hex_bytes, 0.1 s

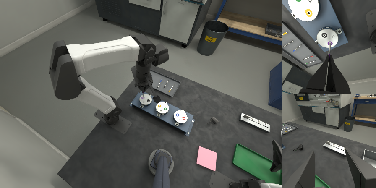R 542 506 125, -5 27 96, 99 -14 9, 75. L 10 515 364, -7 97 24, -95 0 -30, 4. Camera 633, 0 83 56, 100 0 0

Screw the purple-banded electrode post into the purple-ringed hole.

8008008008008008000007FE8008018A8807A7FFDA
